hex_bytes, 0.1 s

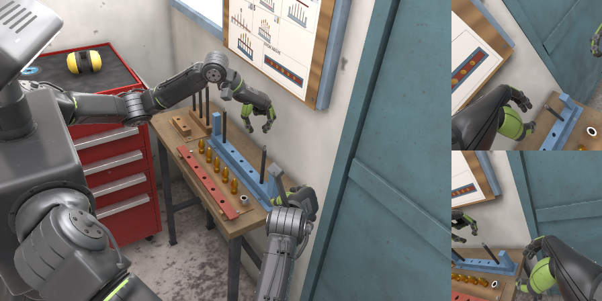R 151 634 638, -30 64 71, 92 -1 40, 46, tips 15 16 124, 24 77 125, 6 77 125, -10 40 66, -21 39 59. L 101 596 880, 9 100 1, -99 9 -8, 24, tips 15 -27 124, 24 -67 126, 7 -67 126, -10 -40 66, -21 -39 60. Base. Camera 818, 1 61 79, 100 -1 0

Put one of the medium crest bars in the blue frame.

8047FE80280080080085C8008008008008008008008008008008008008008008006E185D7C58077EE712BDB800800800800800800800800800800800800800800800800800800
